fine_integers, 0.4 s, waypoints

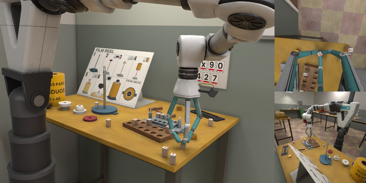R 343 -339 830, 0 0 -100, -94 35 0, 15, tips 0 -15 199, 10 6 198, -12 8 199. Base. Camera -329 -737 1162, 73 65 -23, 67 -74 3
34329,-33857,82955,17883,-25804,61,1466,0,-1540,19911,1014,621,19831,-1157,771,19928,0,0,0

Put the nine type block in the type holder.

34377,-33902,84256,17877,-25802,65,30,0,-1372,19816,913,567,19796,-894,567,19806,-6,9,-2
